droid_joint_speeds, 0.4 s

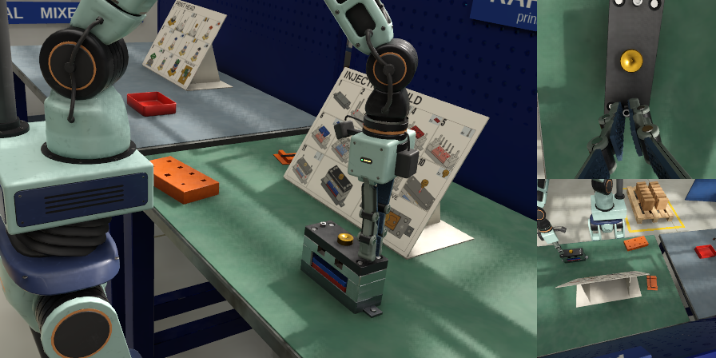R joints 38 31 -9 110 6 38 -160, 362 -338 112, 2 -4 -100, 94 34 0, 9. Torso joints 432. Base. Camera -236 -913 548, 52 76 -39, 84 -54 8

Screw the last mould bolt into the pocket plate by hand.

[0.01, 0.04, 0.01, 0.00, 0.01, -0.04, -0.01, 1.00, 0.000, 0.000, 0.000, 0.000]
